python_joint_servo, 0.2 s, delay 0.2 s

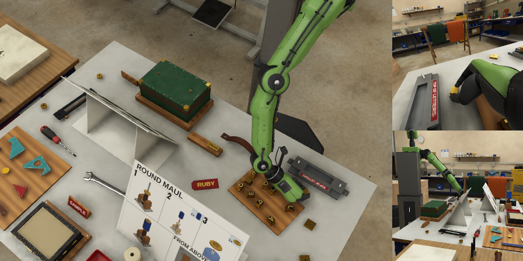R joints -32 45 40 46 102, 191 -554 842, 49 46 -74, 71 -70 3, 10, tips 16 27 124, 16 58 126, 6 45 63, -10 43 56. Torso joints 875. Base. Camera 119 -1312 2150, -25 53 -81, 91 41 -1
arm.servo_j([-0.555, 0.788, 0.690, 0.801, 1.784])
arm.gripper.move(0.010)
arm.move_thumb(0.016, 0.027, 0.124)
arm.move_index(0.016, 0.058, 0.126)
arm.move_middle(0.006, 0.045, 0.063)
arm.move_ring(-0.010, 0.043, 0.056)
torso.move(0.875)
base.move(0.000, 0.000, 0.000)

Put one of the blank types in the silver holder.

arm.servo_j([-0.605, 0.830, 0.744, 0.806, 1.832])
arm.gripper.move(0.015)
arm.move_thumb(0.016, 0.023, 0.125)
arm.move_index(0.016, 0.063, 0.126)
